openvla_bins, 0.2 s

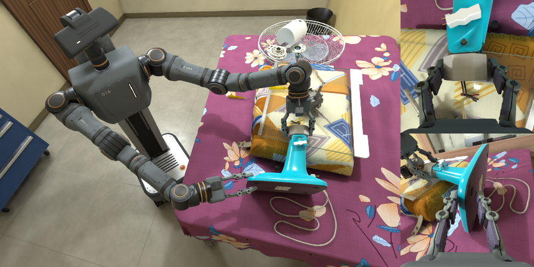R 162 163 703, 97 -16 17, 21 92 -34, 31. L 370 -5 804, 21 85 48, -93 2 36, 74. Camera 828, -13 -57 -81

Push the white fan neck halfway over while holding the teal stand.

128 128 128 128 128 128 0 128 128 128 128 128 128 155
